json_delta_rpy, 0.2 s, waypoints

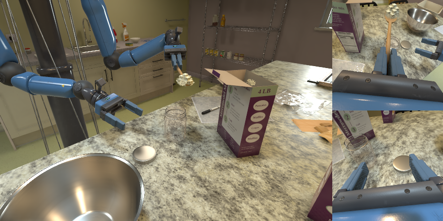R 536 184 103, 81 51 -31, 53 -85 0, 94. L 446 439 231, 83 -40 -38, -44 -90 -2, 11. Camera 1094 -1 438, -76 45 -47, 51 86 -1

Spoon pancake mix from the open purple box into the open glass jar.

{"right": {"position": {"x": -0.1, "y": -0.1, "z": 0.0}}, "left": {"position": {"x": -15.4, "y": -5.6, "z": -34.9}, "rotation": {"roll": 0.4, "pitch": 0.6, "yaw": -0.4}, "grip": 0.00}}
